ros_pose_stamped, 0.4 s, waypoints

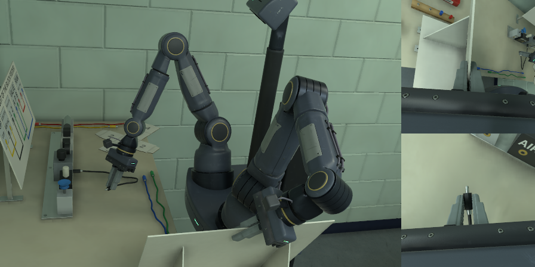R 428 -170 929, 37 23 -90, 51 -86 -1, 13. L 241 488 1202, 56 -43 -71, -3 -87 50, 3. Base. Camera 599 1181 1788, -30 -85 -42, -95 29 10
right_pose: {position: {x: 0.4281, y: -0.1695, z: 0.9294}, orientation: {x: -0.939, y: -0.258, z: -0.216, w: 0.065}}
right_gripper: {position: 0.0134}
left_pose: {position: {x: 0.2409, y: 0.4877, z: 1.2023}, orientation: {x: 0.923, y: 0.064, z: 0.286, w: 0.250}}
left_gripper: {position: 0.0028}
base: {forward: 0.0000, left: 0.0000, turn_left: 0.000}

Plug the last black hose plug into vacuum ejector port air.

right_pose: {position: {x: 0.4767, y: -0.2138, z: 0.9057}, orientation: {x: -0.974, y: 0.000, z: -0.225, w: -0.001}}
right_gripper: {position: 0.0003}
left_pose: {position: {x: 0.2407, y: 0.4881, z: 1.2027}, orientation: {x: 0.922, y: 0.064, z: 0.285, w: 0.253}}
left_gripper: {position: 0.0003}
base: {forward: -0.0001, left: 0.0000, turn_left: 0.000}
